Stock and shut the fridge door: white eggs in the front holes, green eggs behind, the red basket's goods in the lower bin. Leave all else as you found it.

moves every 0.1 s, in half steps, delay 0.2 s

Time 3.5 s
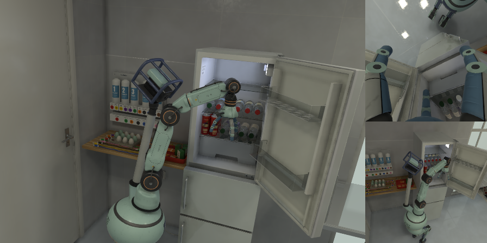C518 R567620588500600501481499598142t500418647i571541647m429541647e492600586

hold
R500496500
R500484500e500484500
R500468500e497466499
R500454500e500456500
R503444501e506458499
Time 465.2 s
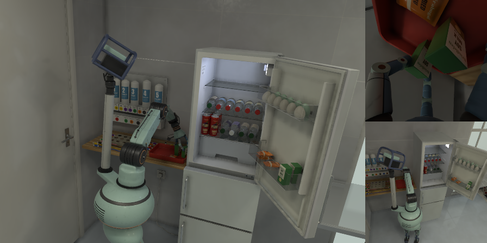C518 R518709736544587480531506595098t500458647i597556627m487511649e470620672

R498412499
R499406497
R497404491
R488410477
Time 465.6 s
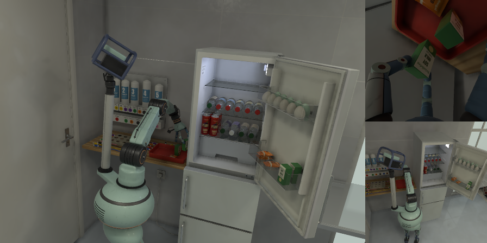C518 R518693736544588481530506595098t500458647i597556627m487511649e468614669

R475432452
R462456427
R454478414
R453494410
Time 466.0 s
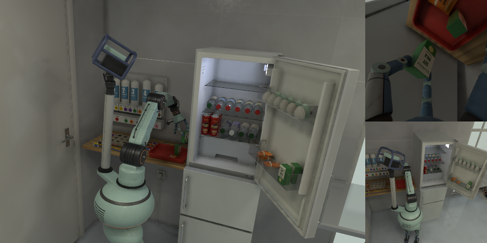C518 R514676729545587481530505595098t500458647i597556627m487511649e466603661

R453500410
R451500409
R449500408
R449500408
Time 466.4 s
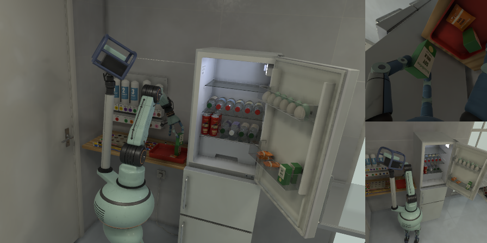C518 R504675709545587481530505595098t500458647i597556627m487511649e460587645

R451498409
R453498410
R454500414
R456500421499500502500
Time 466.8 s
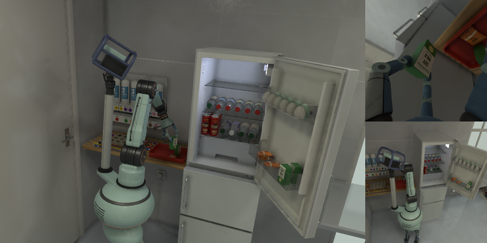C518 R494675689545587481530505595098t500458647i597556627m487511649e455577629

R464500434
R475500452
R486500477
R495498494
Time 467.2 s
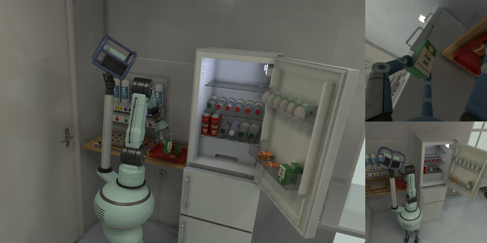C518 R485675673545588481530505595098t500458647i597556627m487511649e451572614

hold
hold
hold
B499496496
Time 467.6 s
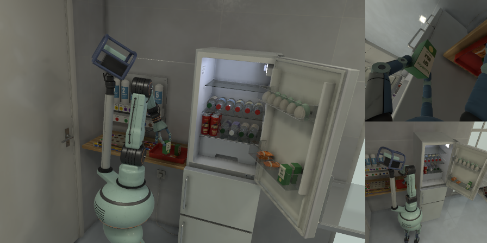C518 R484675671544588481530506595098t500458647i597556627m487511649e450572611

B497489490
B494482483
B491476477
B490471472
B489468469
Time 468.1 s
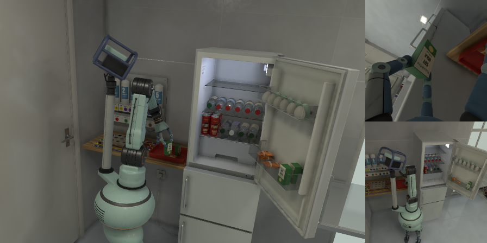C518 R488675667544588479533506594098t500458647i597556627m487511649e453572607

B489467468
B489468469
B490471471
B491476476
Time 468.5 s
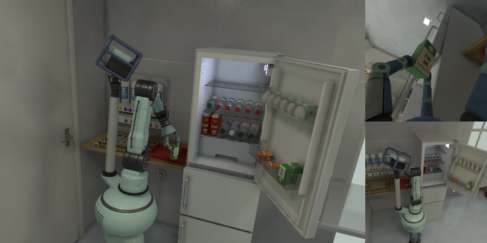C518 R500675649541588476541506591098t500458647i597556627m487511649e459572594

B493482482
B496489489
B500495495
B504495493
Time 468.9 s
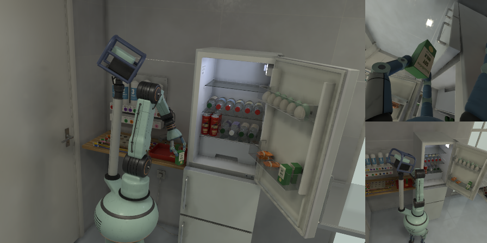C518 R508675634539588473548506588098t500458647i597556627m487511649e463572582

B508489484
B513480473
B517473463
B519468457
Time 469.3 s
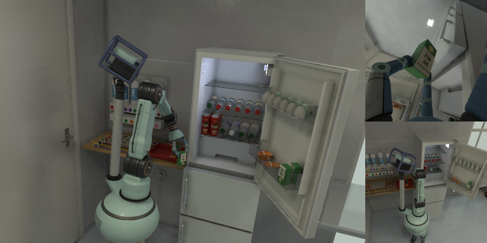C518 R512675631539588471550506586098t500458647i597556627m487511649e467572579

B520467454
B520468455
B519470459
B516475466
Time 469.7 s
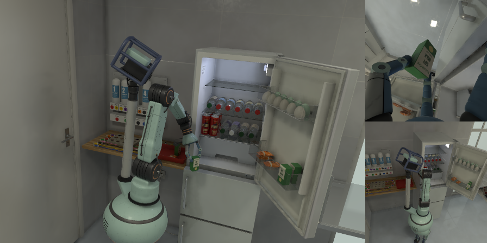C518 R534675616535588467560506579098t500458647i597556627m487511649e481572571

B511482475
B507489485
hold
hold
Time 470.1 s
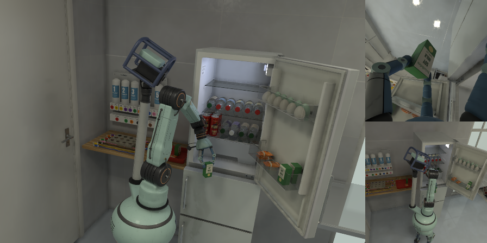C518 R551675601531588464568506573098t500458647i597556627m487511649e493572562

hold
hold
hold
R513484492505494505500
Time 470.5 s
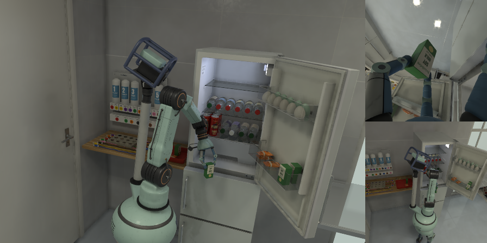C518 R551675600531588463569506572098t500458647i597556627m487511649e494572561

R524468484510488511500
R535452477515482516500
R543442473517478518500
R546436471518474513500
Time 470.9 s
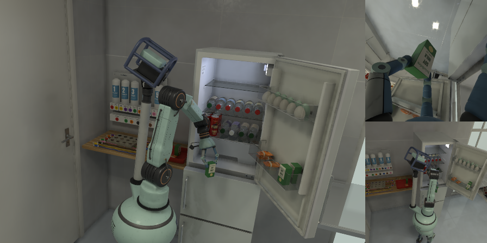C518 R554671599529590468566506575098t500458647i597556627m487511649e493571558

R548434469517472508500
R549432464516470502500
R549432462516468498500
R549432460515468494500
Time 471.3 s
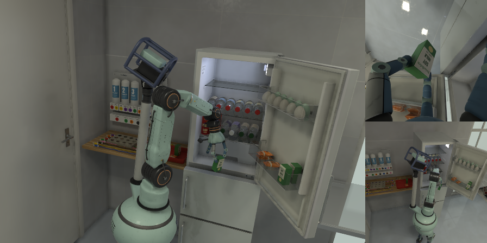C518 R564658593524596486550500587098t500458647i597556627m487511649e486570549

R546436459511468490500
R548436456508468487500
R548438454506468483500
R547440450503468481500
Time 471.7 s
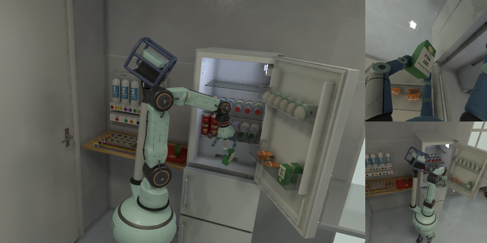C518 R574644585529596503528488595098t500458647i597556627m487511649e479570547

R545444449499470480500
R544444445497472478500
R544448443494472477500
R543450439492472475500
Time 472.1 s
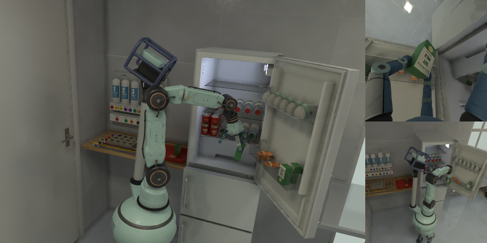C518 R585631575540591514504483598098t500458647i597556627m487511649e476570548

R543450435490474475500
R541452433486478476500
R538454432484480474500
R534458432484480476500
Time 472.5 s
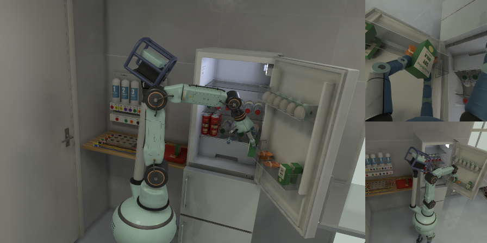C518 R595619562552583519481489598098t500458647i597556627m487511649e476570551

R531462435485482478500
R524470446485486482500
R516476461490490485500
R507488481495496491500
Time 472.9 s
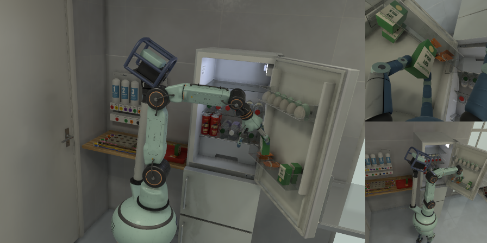C518 R603610548563576519466504594098t500458647i597556627m487511649e479570552

R503496493
hold
hold
R526504508499500504500
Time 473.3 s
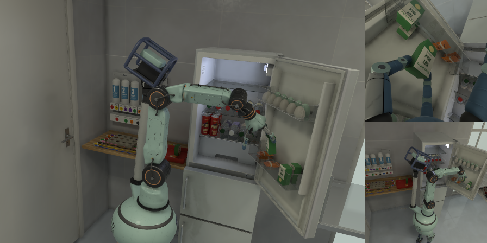C518 R606607542567572518463511592098t500458647i597556627m487511649e480570552

R551506517497500509500
R568510522498498510500
R568510522497498509500
R564516521497498509500
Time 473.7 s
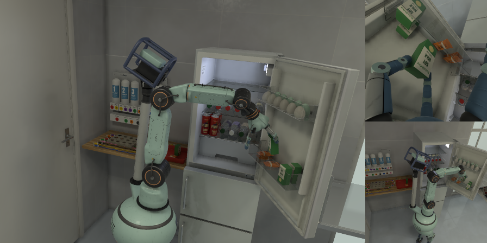C518 R611607544565574517462511592098t500458647i597556627m487511649e486570551

R555524518498500510500
R538544512498500512500
R519560505498500512500
R509564503498500512500
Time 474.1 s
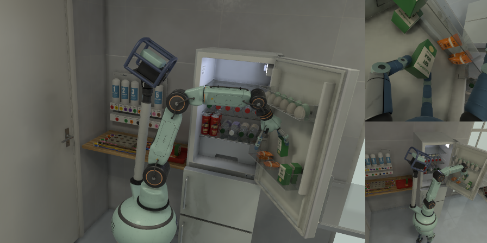C518 R625611549558580517460510591098t500458647i597556627m487511649e503572548

R506558501500500512500
R506548501499500508500
R504538501499500506500
R502526500
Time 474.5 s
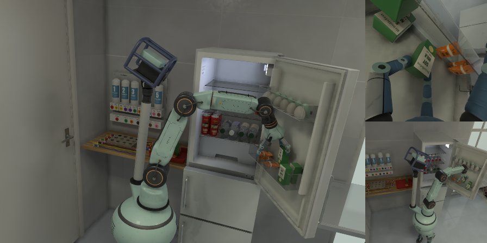C518 R628624550550585516460507591098t500458647i597556627m487511649e510575548

R502518500
R502518500
R502516502
R500510502
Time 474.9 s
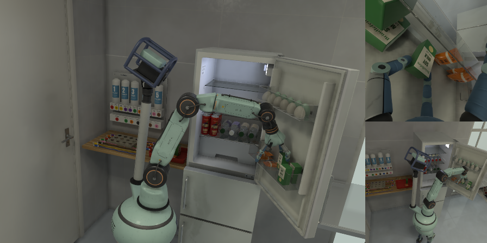C518 R629631550548587515459506591098t500458647i597556627m487511649e512575548

hold
hold
hold
Rt500486500m497502500
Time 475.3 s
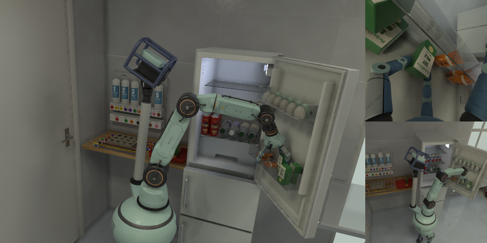C518 R629633550548586515459507591098t500458647i597556627m487511649e512575548

Rm495503500
Rt500486500
Rt500486499m497501500
Rt500491499m499499499
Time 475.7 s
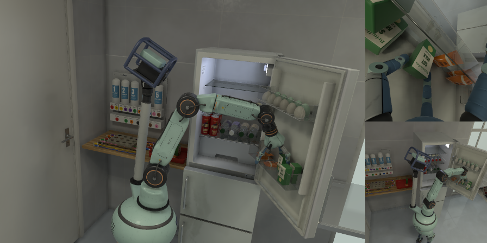C518 R629633550548587515459506591108t500446648i597556627m485512649e512575548

Rt500496500m499498499
Rt500501500m499498499
Rm499499499
Rm499499499
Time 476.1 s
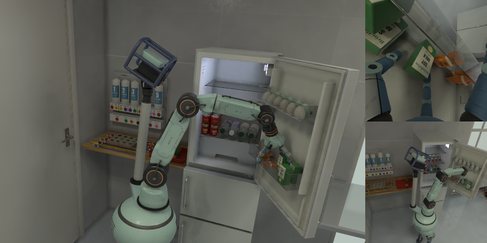C518 R629633550548587515459506591115t500437647i597556627m482511648e512575548

Rm500500499
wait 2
R498486500
R496468501
R492446499499498496500
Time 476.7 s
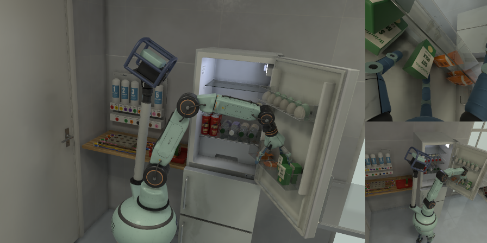C518 R629633550548587515459506591114t500438647i597556627m482511647e512575548

R486436498501498490500
R460444492504500485500
R433460486504500483500
R414474482504500483500
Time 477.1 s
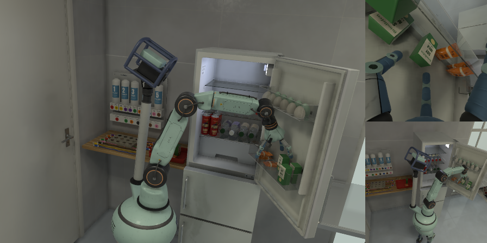C518 R627623550551585516459508591114t500438647i597556627m482511647e509574548

R412484483504500485500
R427490487502500488500
R448494490501500492500
R473498494
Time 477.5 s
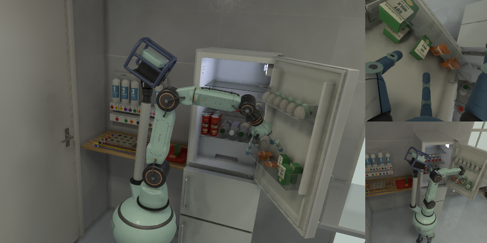C518 R611617546561577518460510591114t500438647i597556627m482511647e488570550

hold
hold
hold
Rm508495500
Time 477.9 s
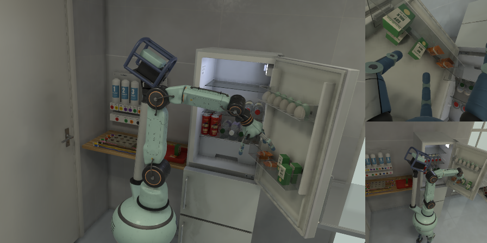C518 R604616545564575518461511591114t500438647i597556627m482511647e479570552

R498500500m510494500
Rm510494500
Rm506496499
hold
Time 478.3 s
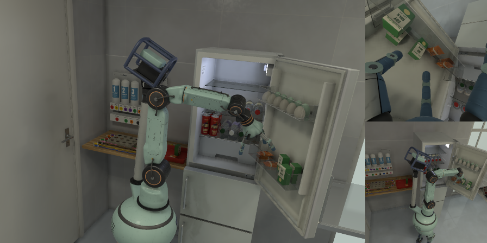C518 R604616545564575518461511591110t500438647i597556627m487508648e479570552

hold
hold
hold
hold
R494518517505504507500
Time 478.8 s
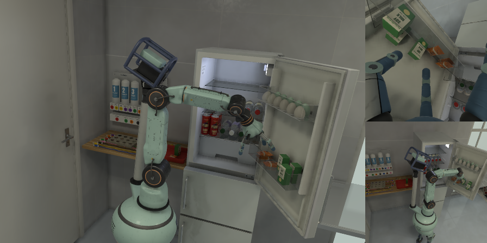C518 R604616545564575518461511591105t500438647i597556627m493504647e479570552

R487536534508510515500
R481552549511514523500
R478560558514518526500
R475566562514520528500
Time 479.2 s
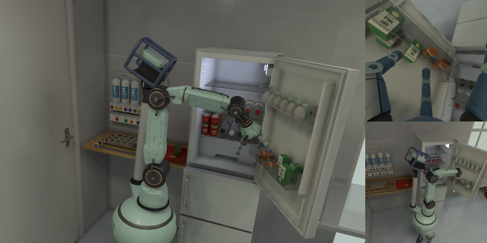C518 R602621550559579518465505593105t500438647i597556627m493504647e479570552

R473566563514520528500
R469566561512522528500
R464566560508524529500
R458564559504524530500
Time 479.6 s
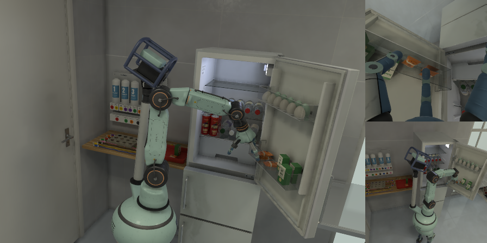C518 R596635563545587519480489597105t500438647i597556627m493504647e481570551

R456562555502526528500
R451562554500528526500
R449560552498528525500
R445558549495530523500
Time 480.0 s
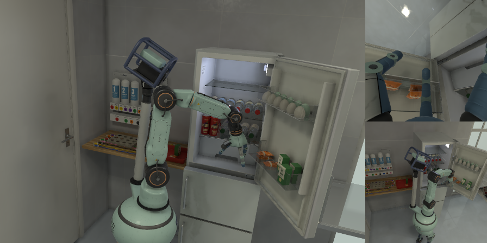C518 R586650575528595515502484599105t500438647i597556627m493504647e485570550

R442558545493530521500
R439556541489530518500
R439554537486532514500
R436550532483532511500
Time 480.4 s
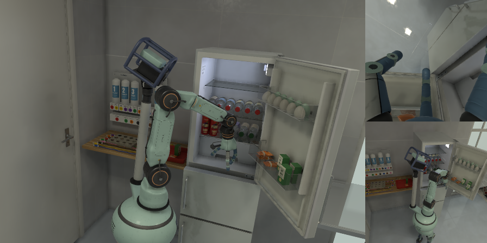C518 R573663585515599505526491596105t500438647i597556627m493504647e488570551

R437546528481532507500
R437544524480532503500
R438542521481532497500
R442536517480530491500
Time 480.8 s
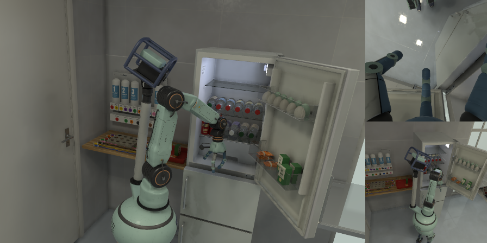C518 R559673591508599488548506588105t500438647i597556627m493504647e491571553

R445534512480530489500
R449530510482528485500
R451528507485526478500
R456522506486524476500
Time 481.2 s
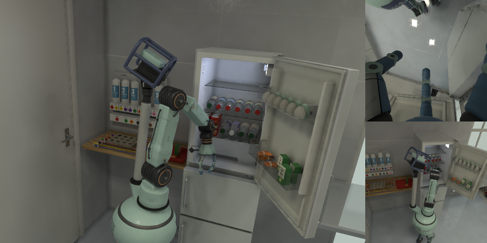C518 R546681594510595472567515573105t500438647i597556627m493504647e494571557

R462518506489520477500
R470514504491516481500
R480510501494512487500
R490506499
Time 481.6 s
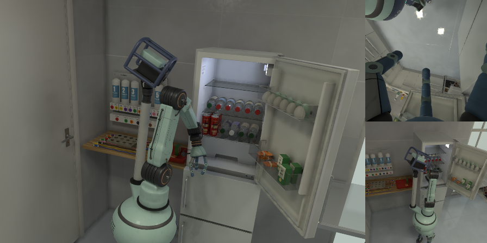C518 R537686595522588459580508559105t500438647i597556627m493504647e495572563

R496502501500502498500
hold
hold
B500501501
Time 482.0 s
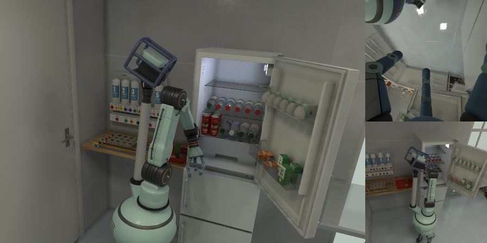C518 R536687595523587457582506556105t500438647i597556627m493504647e495572565

B498505506
B495511516
B492519527
B490526536
B489530541
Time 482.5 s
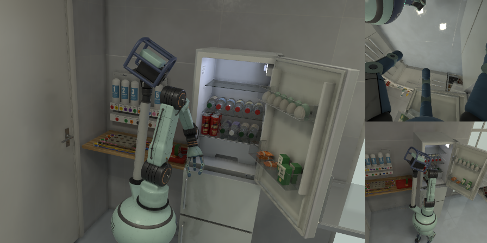C518 R532687598524587458580506559105t500438647i597556627m493504647e491572569

B488531543
B488530543
B489526538
B491521531
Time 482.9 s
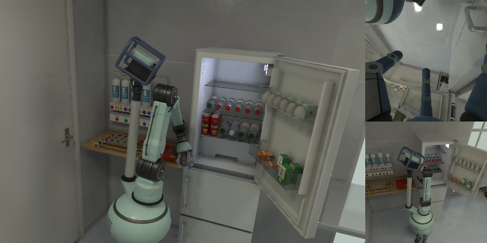C518 R519687613529587460574506567105t500438647i597556627m493504647e483572578

B494515521
B497507510
R504500498 B500503504
B502505506
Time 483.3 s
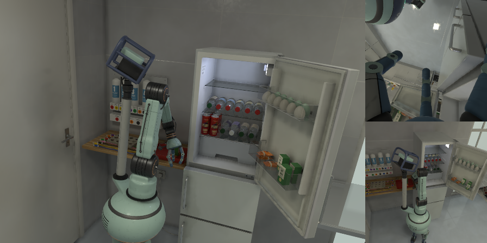C518 R506687625533587463567506574105t500438647i597556627m493504647e473572586

B502511512
B503517518
B503523523
B504527527
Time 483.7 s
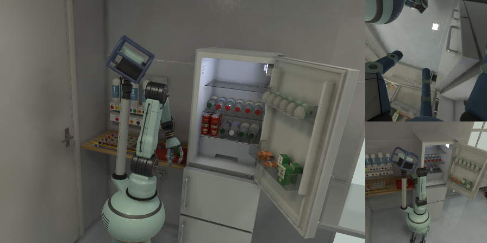C518 R504686627533587464565506576105t500438647i597556627m493504647e472572588

B504530531
B504532535
B504535538
B505536538
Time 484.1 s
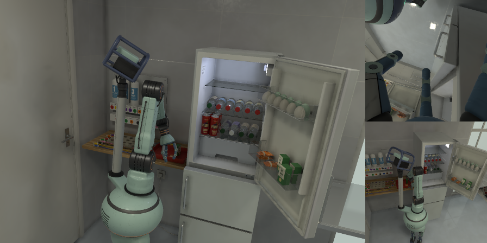C518 R495687641536587467559506580105t500438647i597556627m493504647e466572599

B505537539
B505537539
B505537538
B505535536
